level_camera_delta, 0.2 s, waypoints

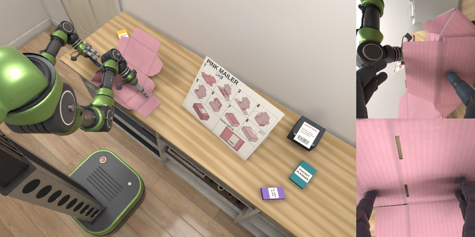R -229 1100 770, 10 98 16, -78 -2 63, 126, tips 0 -76 145, 12 76 146, -12 74 147. L -411 1002 864, 77 13 -62, -1 98 18, 99, tips 0 61 145, 12 -55 147, -12 -55 147. Base. Camera 1117, 0 88 47, 100 0 0

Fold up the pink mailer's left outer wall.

R500510498498500497493t500504502i500494502m500500500 L500500500499500498489t500488501i500500501m500500500 B500500500
